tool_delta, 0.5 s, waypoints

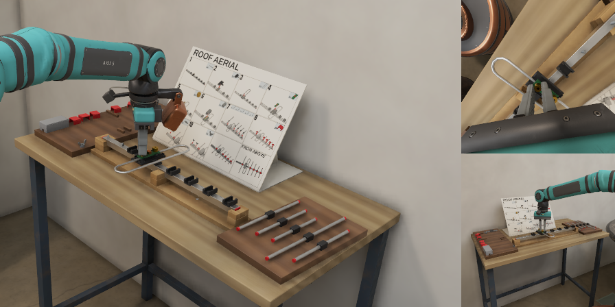R -173 644 1372, -1 100 0, -20 0 98, 15. Camera 731, 3 42 91, 100 -8 0

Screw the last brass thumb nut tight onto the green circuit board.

R500501499500500630492
